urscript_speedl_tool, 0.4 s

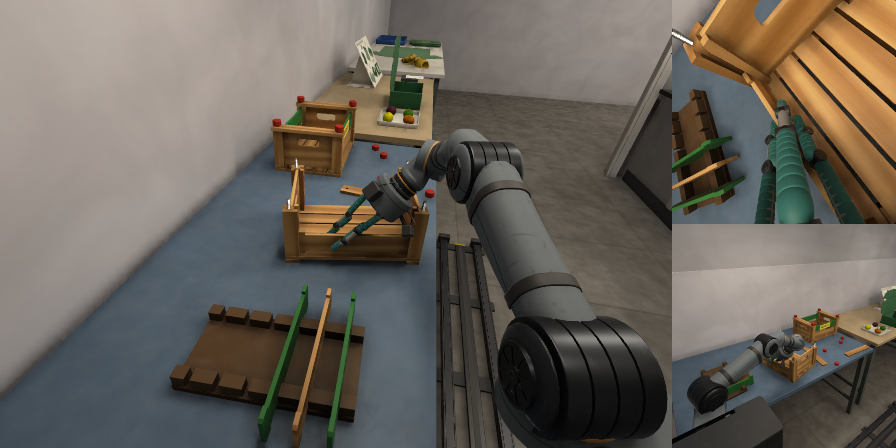R 17 523 694, -68 73 -2, -1 1 100, 28. Base. Camera 1361, 2 56 83, 100 -3 0

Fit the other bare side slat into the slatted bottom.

speedl(in_tool([0.024, 0.000, -0.026, 0.01, 0.00, 0.01]), a=5)
rq_move(176)
set_base([0.000, 0.000, 0.000])
